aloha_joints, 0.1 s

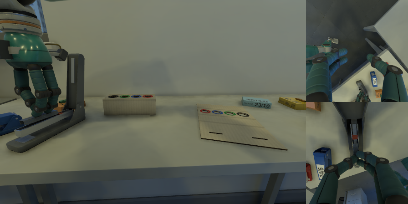R joints 122 40 -88 83 -78 79 30, 539 -6 67, -4 4 -100, -79 -61 1, 0, tips 0 -7 145, 12 6 146, -12 6 146. L joints 144 103 -106 121 -73 87 54, 422 339 173, 1 0 -100, 98 17 1, 47, tips 0 33 145, 12 -31 147, -12 -31 146. Torso joints 358. Base. Head -34 18. Camera 169 -53 173, 78 -54 -31, -57 -82 0
[2.517, 1.795, -1.856, 2.114, -1.270, 1.516, 0.947, 0.37, 0.000, 0.033, 0.145, 0.012, -0.031, 0.147, -0.012, -0.031, 0.146, 2.132, 0.693, -1.534, 1.442, -1.360, 1.382, 0.528, 0.00, 0.000, -0.007, 0.145, 0.012, 0.006, 0.146, -0.012, 0.006, 0.146, 0.358, 0.000, 0.000, 0.000, -0.601, 0.314]

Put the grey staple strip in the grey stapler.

[2.517, 1.795, -1.856, 2.114, -1.270, 1.515, 0.947, 0.38, 0.000, 0.033, 0.145, 0.012, -0.031, 0.147, -0.012, -0.032, 0.146, 2.130, 0.693, -1.535, 1.442, -1.362, 1.379, 0.528, 0.00, 0.000, 0.002, 0.140, 0.012, 0.000, 0.143, -0.012, -0.001, 0.143, 0.358, 0.000, 0.000, 0.000, -0.601, 0.314]
